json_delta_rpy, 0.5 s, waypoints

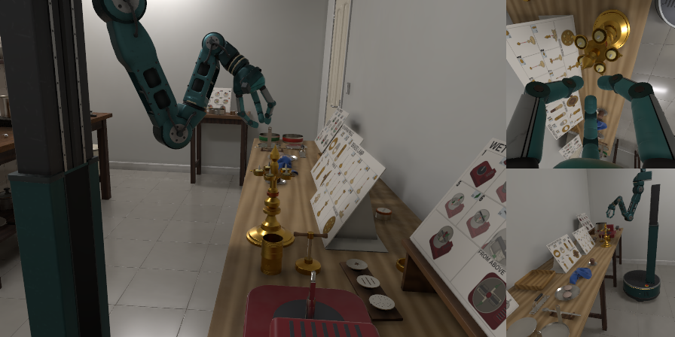R 412 174 380, 33 18 -93, -86 47 -21, 23, tips 0 -20 152, 17 10 153, -18 10 152. Base. Camera 521 -920 535, -11 96 -26, 99 13 4

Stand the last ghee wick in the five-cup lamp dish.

{"done": true}
